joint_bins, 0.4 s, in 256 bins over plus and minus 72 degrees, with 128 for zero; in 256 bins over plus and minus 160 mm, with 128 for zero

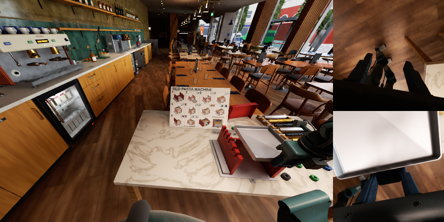R joints 112 120 -108 131 -102 91 -153, 249 -474 195, 15 -5 -99, -26 -96 1, 40. L joints 103 105 -89 130 -83 102 -99, 261 422 261, 0 -1 -100, 82 -58 0, 61. Torso joints 492. Base. Head -11 35. Camera 115 -17 587, 80 -16 -58, -19 -98 0

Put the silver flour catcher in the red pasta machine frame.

126 121 114 124 119 113 134 70 128 128 128 128 128 128 128 142 127 128 128 128 128 128
